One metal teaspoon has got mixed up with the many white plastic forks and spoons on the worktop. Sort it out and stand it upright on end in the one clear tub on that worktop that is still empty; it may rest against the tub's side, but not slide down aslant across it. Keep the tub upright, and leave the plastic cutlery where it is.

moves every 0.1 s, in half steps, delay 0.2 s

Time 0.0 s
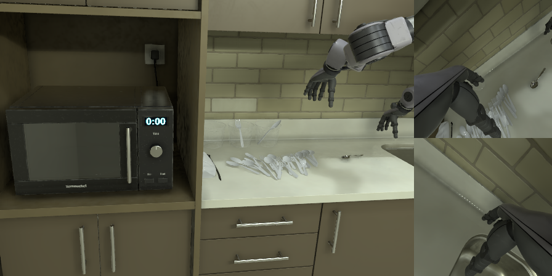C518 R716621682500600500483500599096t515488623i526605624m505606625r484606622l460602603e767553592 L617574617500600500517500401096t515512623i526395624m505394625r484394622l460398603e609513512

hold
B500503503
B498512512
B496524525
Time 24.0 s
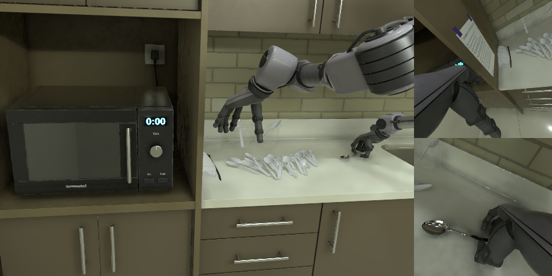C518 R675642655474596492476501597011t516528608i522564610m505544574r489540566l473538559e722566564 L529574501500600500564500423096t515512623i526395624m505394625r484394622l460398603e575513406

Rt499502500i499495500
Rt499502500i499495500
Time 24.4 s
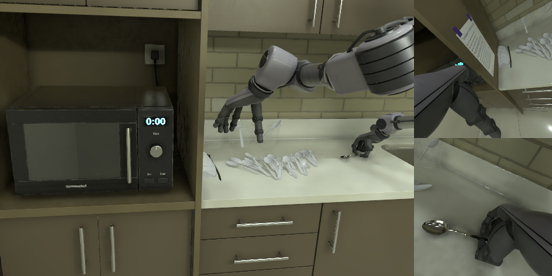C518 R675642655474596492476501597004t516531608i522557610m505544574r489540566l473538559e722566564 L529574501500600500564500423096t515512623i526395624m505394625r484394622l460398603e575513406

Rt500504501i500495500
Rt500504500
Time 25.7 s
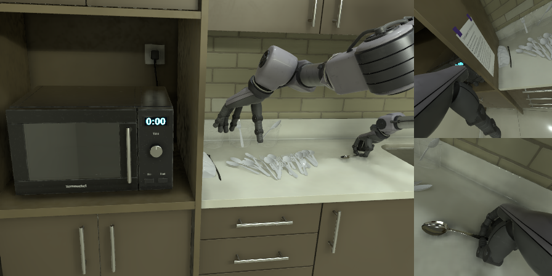C518 R675642654474596492476501597000t515534608i521551610m505544568r489540560l473538555e722566564 L529573501500600500564500423096t515512623i526395624m505394625r484394622l460398603e575513406

R498448500506496496500
R492440495513490493500
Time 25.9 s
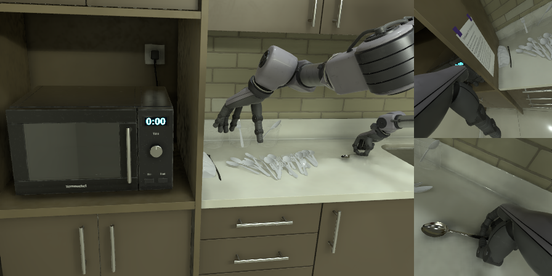C518 R675640654474596492476501597000t515534609i521551610m505544566r488541559l473539554e723567563 L528573501500600500564500423096t515512623i526395624m505394625r484394622l460398603e575513406

R485436491521482487500
R481438489529474480500t501505498l500500499
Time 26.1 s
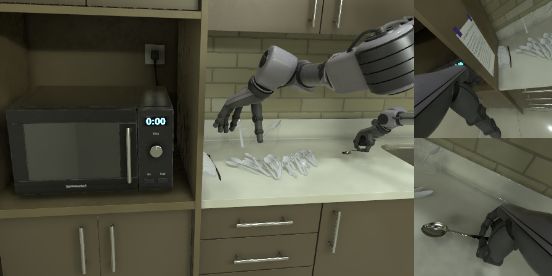C518 R675635655475597494475500597000t515534609i521551610m505544566r488542559l473539554e725567562 L529574501500600500564500423096t515512623i526395624m505394625r484394622l460398603e575513406

R479440487536470476500
R479446485538468477500
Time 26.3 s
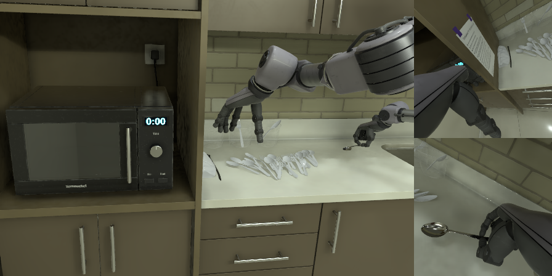C518 R674628654479598499469494595000t515534609i521551610m505544566r488542559l473539554e727568559 L529574501500600500564500423096t515512623i526395624m505394625r484394622l460398603e575513406

R479446485538468477500
R477446486538468477500m500500501l500500501
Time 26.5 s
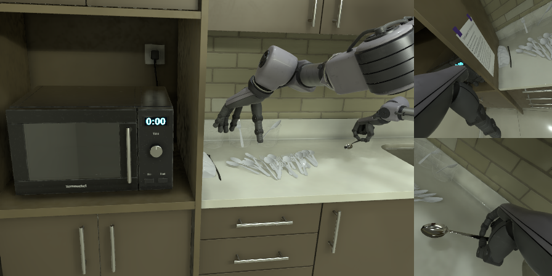C518 R672622653487599510459486590000t515534609i521551610m505544566r488542559l473539553e727569555 L528573501500600500564500423096t515512623i526395624m505394625r484394622l460398603e575513406

R479446487538470477500r500500501
R481446485538470477500
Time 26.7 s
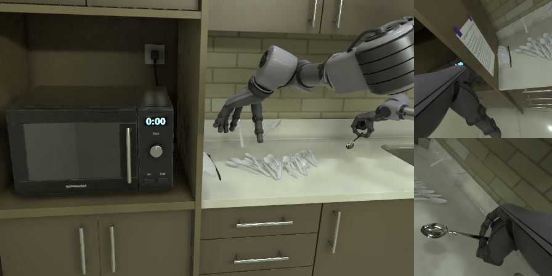C518 R671616652494597523447478582000t515534609i521551610m505544566r488542559l473539553e727570551 L529574501500600500564500423096t515512623i526395624m505394625r484394622l460398603e575513406

R481446485538468477500
R481448487538468477500m500500501
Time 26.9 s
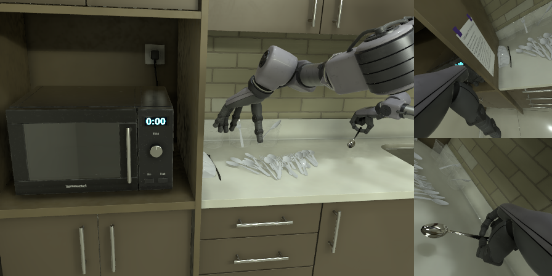C518 R669610651499594535437472572000t515534609i521551610m505544566r488542559l473539553e726571548 L528573501500600500564500423096t515512623i526395624m505394625r484394622l460398603e575513406

R481448487538470477500l500500501
R481450485536470476500
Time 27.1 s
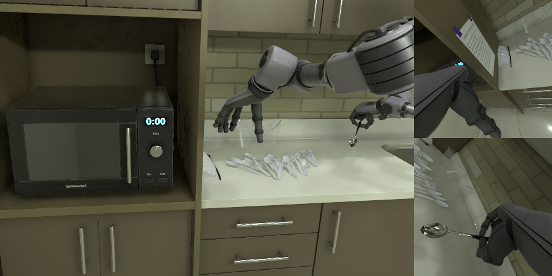C518 R667604650502588548426469560000t515534609i521551610m505544567r488542559l473539554e726571544 L529573501500600500564500423096t515512623i526395624m505394625r484394622l460398603e575513406

R483450487536470476500
R483448487538468477500
